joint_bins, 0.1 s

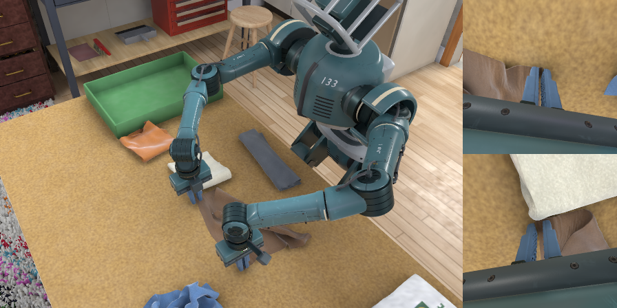R joints 84 3 -90 57 -89 90 144, 525 6 14, -12 0 -99, -99 0 12, 11. L joints 100 40 -116 77 -74 78 123, 524 270 13, -12 0 -99, 99 0 -12, 6. Torso joints 278. Base. Camera 871 787 999, -37 -62 -69, -86 51 1

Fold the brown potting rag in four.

128 128 128 128 129 129 128 19 128 127 128 126 129 129 127 6 128 128 128 128
